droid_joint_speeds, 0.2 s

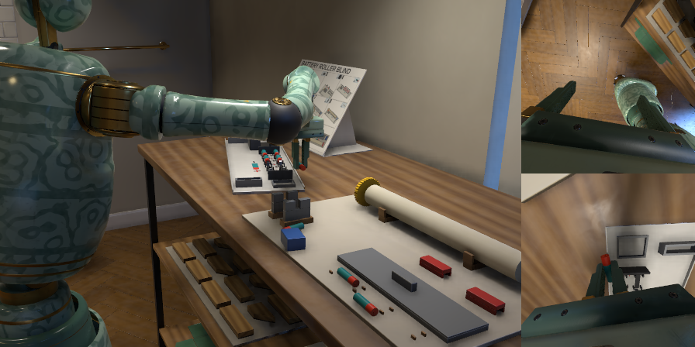R joints 93 53 -71 83 -141 122 114, 582 -362 57, 0 0 -100, -79 61 0, 13. L joints 112 90 -81 132 147 -128 89, 361 381 128, 0 0 -100, 0 -100 0, 110. Torso joints 205. Base. Camera -546 -1059 442, 77 56 -30, 59 -81 -1

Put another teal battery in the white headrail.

[0.09, -0.81, -0.02, -0.65, -0.19, 0.03, 0.50, 1.00, 0.00, 0.00, 0.00, 0.00, 0.00, 0.00, 0.00, 0.00, 0.000, 0.000, 0.000, 0.00]
